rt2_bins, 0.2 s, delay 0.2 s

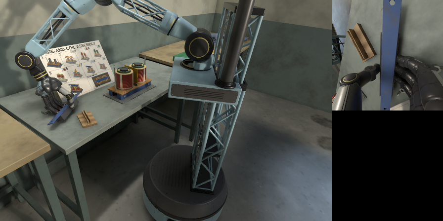R 707 155 815, -46 -4 -89, 89 7 -46, 34, tips 0 -30 176, 30 28 178, 0 28 178, -30 28 178. Base. Camera 137 994 1394, 4 -85 -53, -99 -10 8

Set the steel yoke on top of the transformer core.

0 132 128 138 127 144 128 223 128 128 128 128 128 128 128 128 128 128 128 128 128 128 128
